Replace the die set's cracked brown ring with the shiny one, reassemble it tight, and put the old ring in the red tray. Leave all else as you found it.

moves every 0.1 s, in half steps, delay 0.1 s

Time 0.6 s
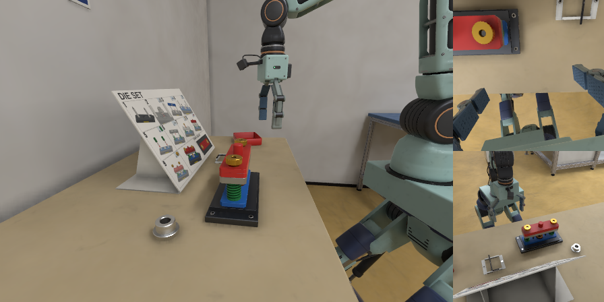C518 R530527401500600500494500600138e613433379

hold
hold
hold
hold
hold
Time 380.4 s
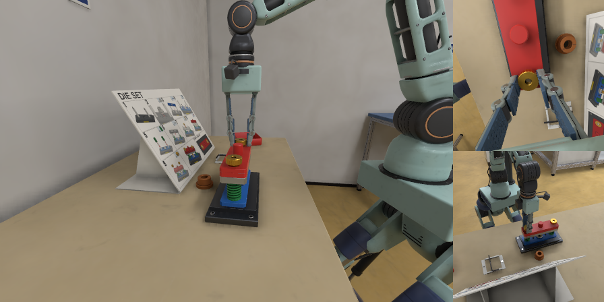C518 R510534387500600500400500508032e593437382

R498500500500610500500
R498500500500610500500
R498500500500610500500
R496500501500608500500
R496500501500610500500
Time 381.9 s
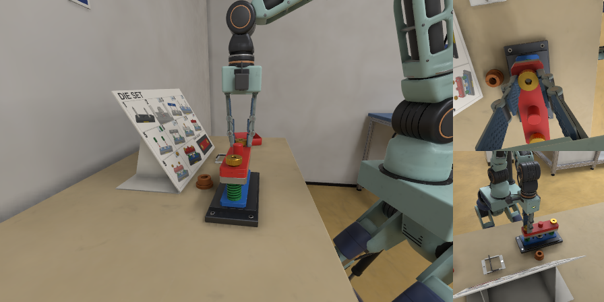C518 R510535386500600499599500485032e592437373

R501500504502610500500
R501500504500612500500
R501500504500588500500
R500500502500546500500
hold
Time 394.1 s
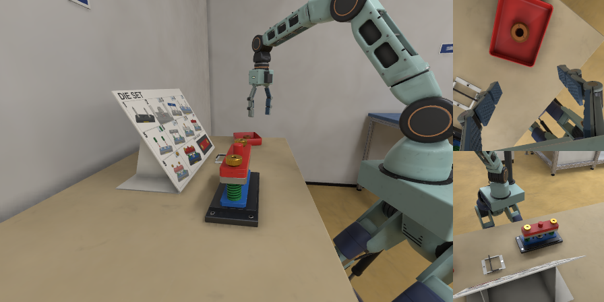C518 R539529485500600500579500562101e588447412

hold
hold
hold
hold
hold
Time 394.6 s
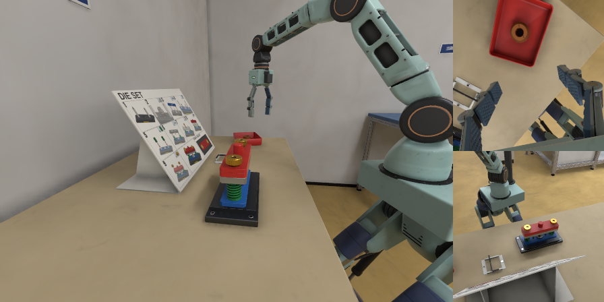C518 R539529485500600500579500562101e588448412

done
